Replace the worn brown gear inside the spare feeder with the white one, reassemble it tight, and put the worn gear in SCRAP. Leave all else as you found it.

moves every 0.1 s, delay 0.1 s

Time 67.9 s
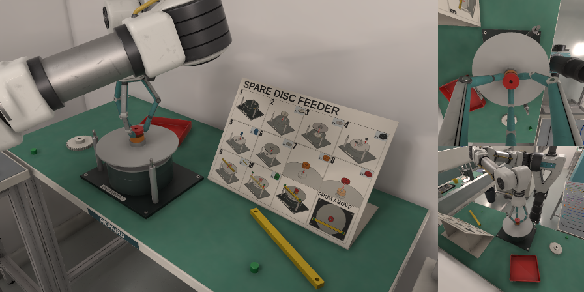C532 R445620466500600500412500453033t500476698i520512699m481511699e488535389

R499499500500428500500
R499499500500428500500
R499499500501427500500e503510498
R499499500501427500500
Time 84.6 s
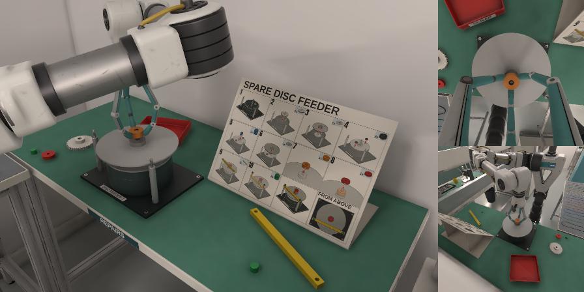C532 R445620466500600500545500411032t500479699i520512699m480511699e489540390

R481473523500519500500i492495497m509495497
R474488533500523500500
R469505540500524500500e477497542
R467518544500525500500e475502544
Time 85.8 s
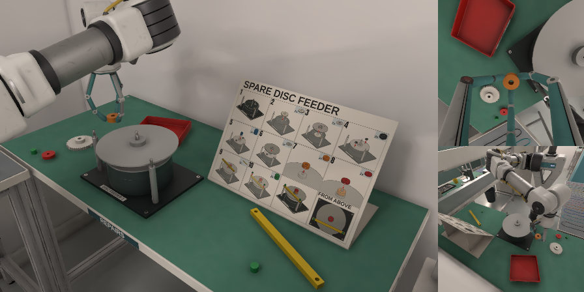C532 R421628500500600499474499403032t500478699i520511699m481511699e464543427

R467532543501525499500
R467532543501525499500
R467532542501524499500
R468531541502524500500
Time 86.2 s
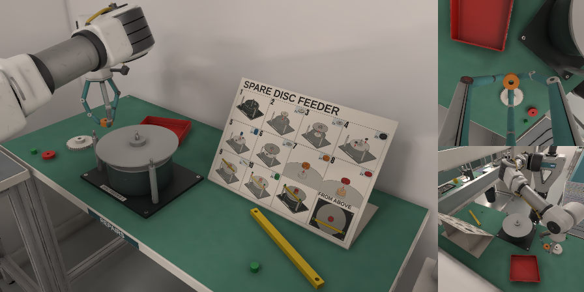C532 R409640517500600499444499417032t500478699i520511699m480511699e449551439

R473530535502524500500
R479529527502525499500
R486526516501525499500
R492521508501524499500t500506498i493496498m507495498
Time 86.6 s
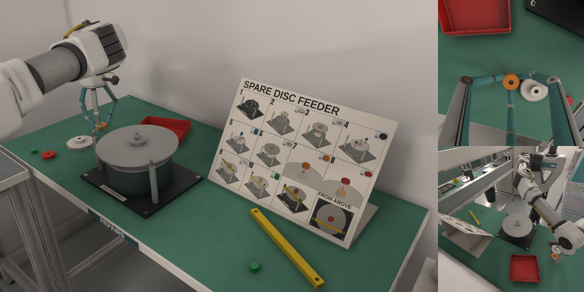C532 R400651529500600499423499436032t500478699i520511699m480511699e432562447

R497514503501518500500t500502499i497498499m503498499
R499507501501511500500t500499500i501500500m499500500
R500503499t500499500i501501500m499501500
Rt500498500i502501500m499501500
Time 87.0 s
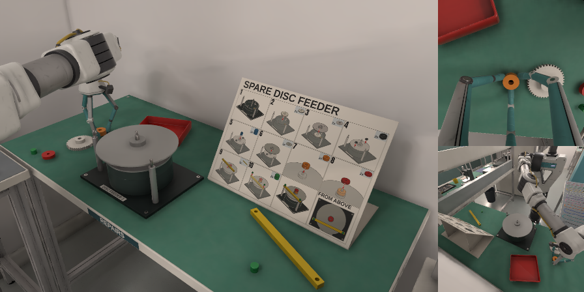C532 R398657532500600500411500455034t500477699i521511699m480511699e427566449

Rt500498500i502501500m498501500
Rt500495500i504502500m496503500
Rt500493500i506504500m493505500
Ri506504501m492505501
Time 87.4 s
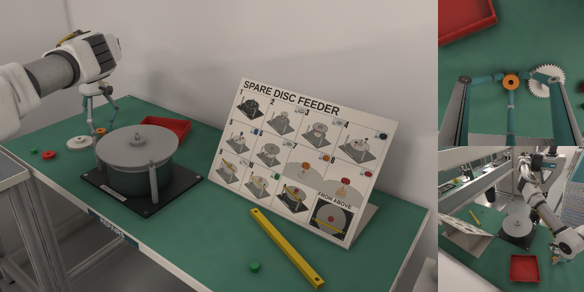C532 R398657532500600500410500456039t500474699i523513699m478512699e427566449

Rt500497501i506504501m493504501
R499499499i504503501
R499491499
R499480499t500497500i505503501m496503501
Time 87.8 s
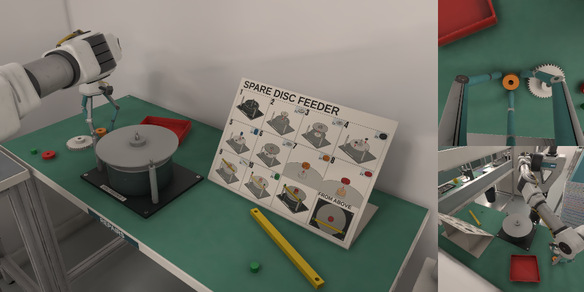C532 R398657532500600500410500456052t500468699i528516699m471517699e427566449

R503468493500505500500i502501500m499501500
R509461485500511500500i499500500m501500500
R519460473500517500500m502499500
R528461461500520500500
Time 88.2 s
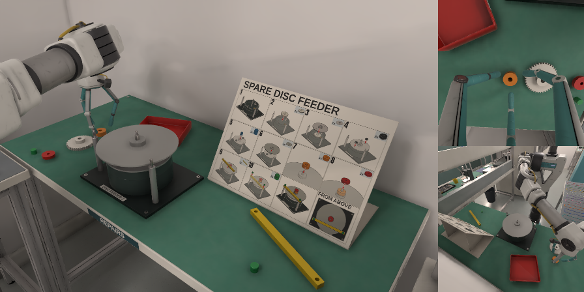C532 R399649530500600500408500460060t500465700i532519700m468519700e431560448

R534463453500521500500m501499500e559461470
R536463449499521500500i500499500e557463464
R536464447499521501500e553465461
R536464447499521501500
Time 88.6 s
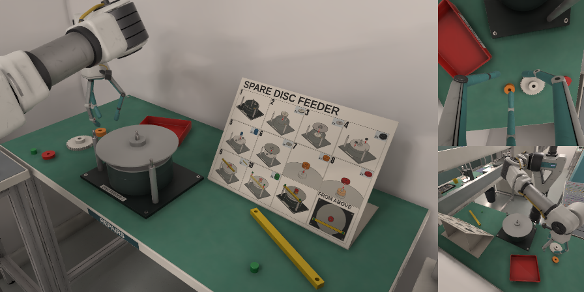C532 R410637516501600501402501483057t500465700i530518700m470518700e450547438

R536464447499521501500
R536465447499521500500
R536466447498521500500
R536466448498521500500
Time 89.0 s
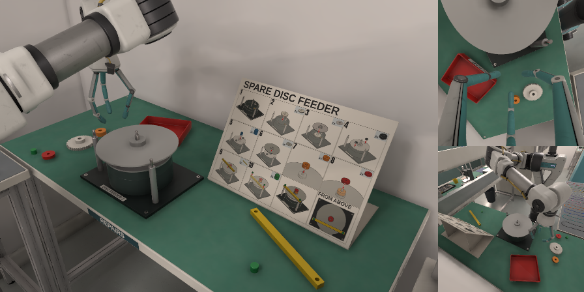C532 R422625499500600501400500507057t500465700i531517700m470518700e467536422

R536467448498521500500
R535468449499521500500
R533476450499521500500
R531486454499521500500
